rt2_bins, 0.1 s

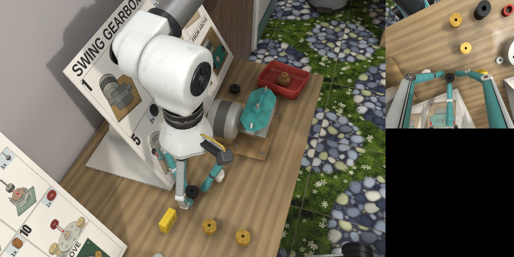R 510 41 16, 0 0 -100, 87 50 0, 31, tips 0 -22 199, 19 11 199, -19 11 199. Camera 371 425 648, 21 -63 -75, -97 -24 -6

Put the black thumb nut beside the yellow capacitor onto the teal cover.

0 128 128 128 128 128 130 215 128 130 128 126 127 128 130 127 128
